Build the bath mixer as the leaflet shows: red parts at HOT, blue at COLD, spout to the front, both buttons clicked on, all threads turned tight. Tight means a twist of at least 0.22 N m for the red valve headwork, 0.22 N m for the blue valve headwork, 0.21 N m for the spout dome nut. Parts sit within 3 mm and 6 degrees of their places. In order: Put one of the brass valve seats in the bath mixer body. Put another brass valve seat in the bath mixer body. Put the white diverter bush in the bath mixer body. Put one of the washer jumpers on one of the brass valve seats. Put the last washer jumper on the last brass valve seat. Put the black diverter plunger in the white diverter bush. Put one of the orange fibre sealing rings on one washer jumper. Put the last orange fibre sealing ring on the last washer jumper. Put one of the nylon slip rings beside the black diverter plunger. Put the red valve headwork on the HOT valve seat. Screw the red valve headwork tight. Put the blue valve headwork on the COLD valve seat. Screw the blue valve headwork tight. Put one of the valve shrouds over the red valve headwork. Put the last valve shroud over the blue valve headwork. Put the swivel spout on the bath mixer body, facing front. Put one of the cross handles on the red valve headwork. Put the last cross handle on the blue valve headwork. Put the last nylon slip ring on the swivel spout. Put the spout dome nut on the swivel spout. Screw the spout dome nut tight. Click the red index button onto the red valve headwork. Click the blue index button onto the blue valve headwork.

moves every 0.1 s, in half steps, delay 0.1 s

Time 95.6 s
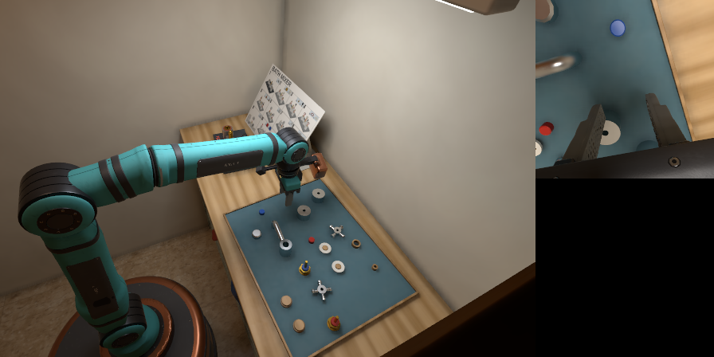C546 R516686405499600501472499596047

R582510393
R581510395
R577510400
R571512406
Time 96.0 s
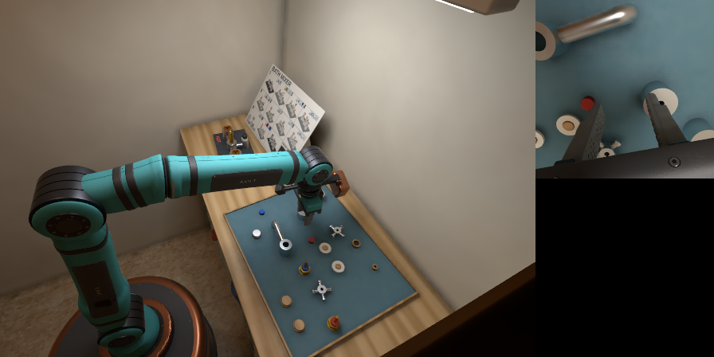C546 R530687386499600501472499596047

R561510420
R551514434
R537514452
R524514469
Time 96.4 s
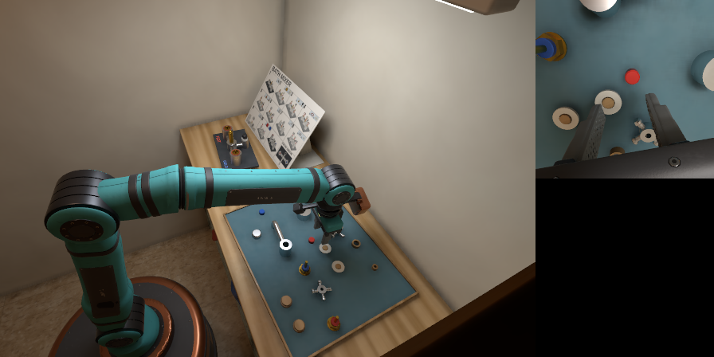C546 R540689373499600501472499596047

R511512484
hold
hold
hold
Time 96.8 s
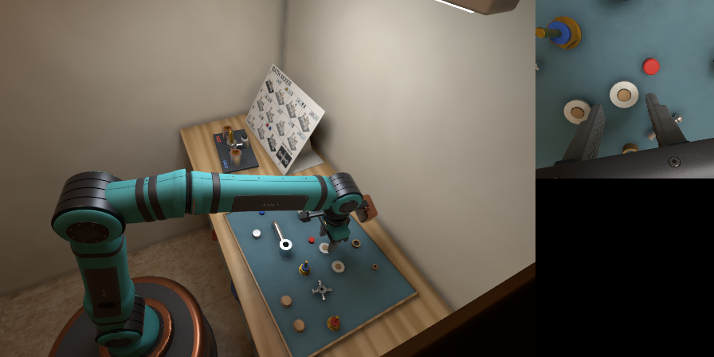C546 R543691370500600500472500596047

hold
R499514502
R499530502
R499542502
R498542501
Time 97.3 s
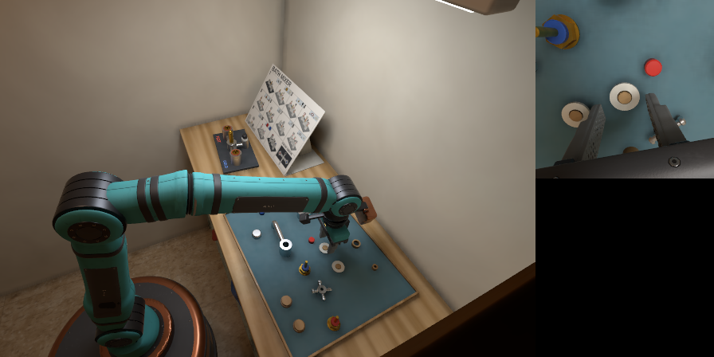C546 R543695370499600500472500596047

R498534499
R498524499
hold
R499504502
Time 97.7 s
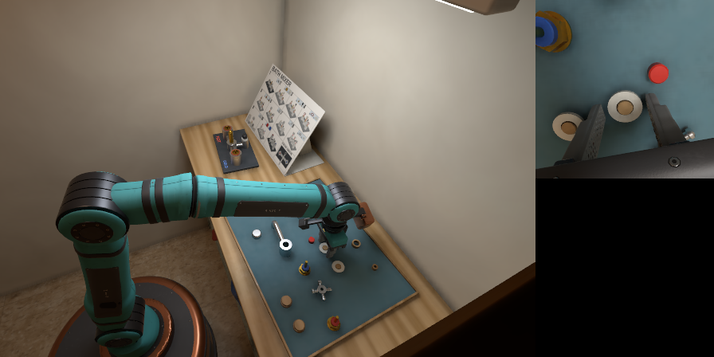C546 R543700369499600500472500596047

hold
R498500501500500500479
hold
hold
hold
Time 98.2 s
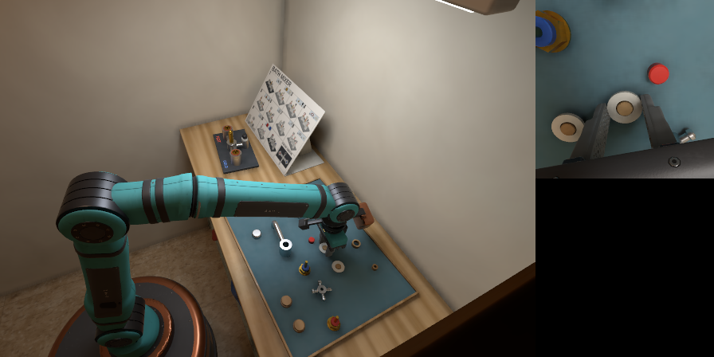C546 R543700370499600500472500596036

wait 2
R499488502
R496474507
R482460524
R466454546
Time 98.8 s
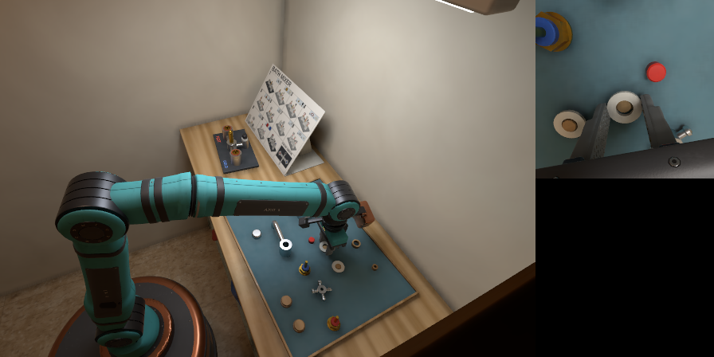C546 R542696371500600500472500596036

R447456574
R435462593
R428470604
R425474607
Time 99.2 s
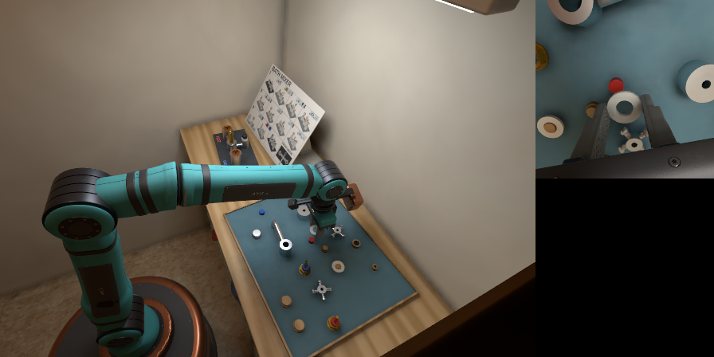C546 R532689385500600500471500596036

R426478609
R423480611
R423482611
R423482611
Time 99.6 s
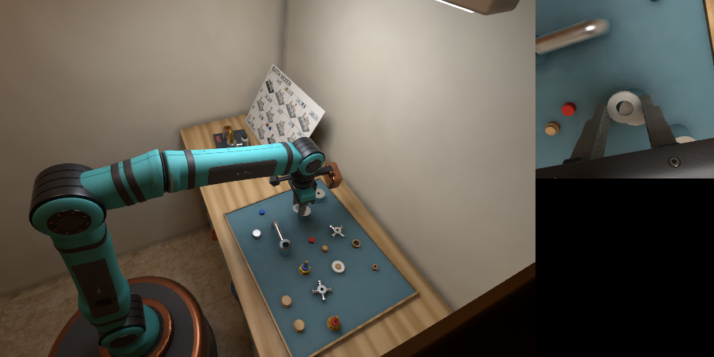C546 R520686404500600500472500596036

R424482609
R424482609
R422482610
R423482611
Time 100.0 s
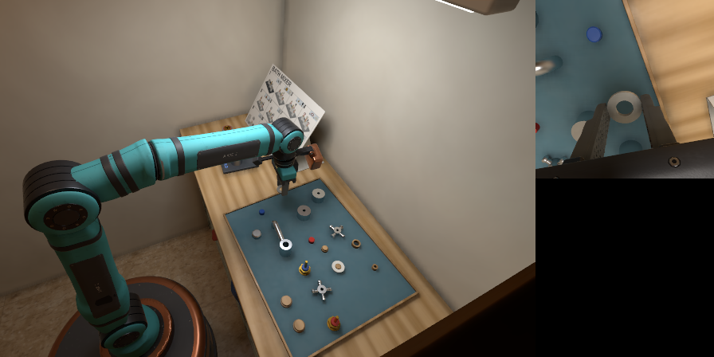C546 R507682422500600500472500596036

R423482611
R423482611
R423482611
R423482611
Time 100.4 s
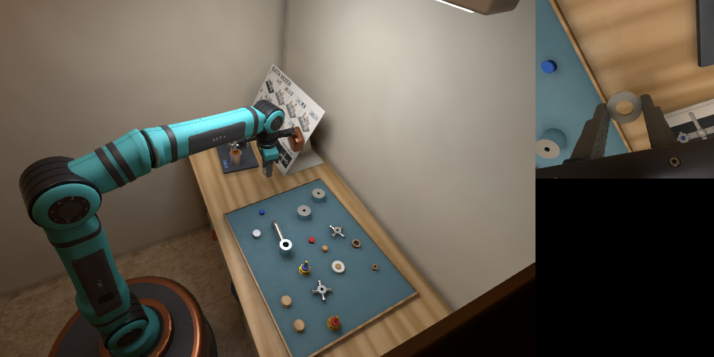C546 R494679441500600500472500596036

R423482611
R423480611
R423482611
R423482611
